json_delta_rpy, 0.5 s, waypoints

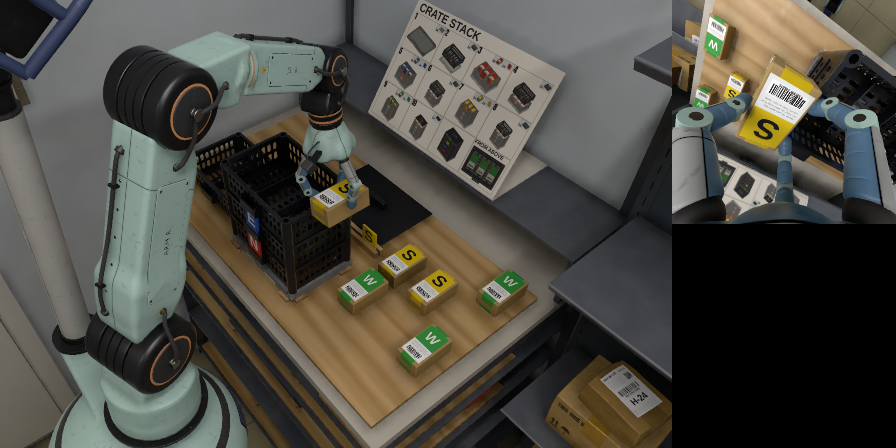R 426 100 299, 1 -14 -99, -2 99 -14, 63, tips 0 -47 147, 30 20 145, -30 19 146. Base. Camera -100 -584 1091, 43 55 -71, 79 -61 0

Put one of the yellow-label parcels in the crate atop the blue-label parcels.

{"arm": {"position": {"x": -16.2, "y": 80.9, "z": 25.5}, "rotation": {"roll": -3.8, "pitch": 0.5, "yaw": -0.1}, "grip": 0.34, "thumb": {"thumb_x": 0.0, "thumb_y": 17.5, "thumb_z": -3.1}, "index": {"index_x": -0.6, "index_y": -11.9, "index_z": -1.5}, "middle": {"middle_x": -0.3, "middle_y": -11.2, "middle_z": -1.3}}, "base": {"forward": 0.0, "left": 0.2, "turn_left": 0.0}}
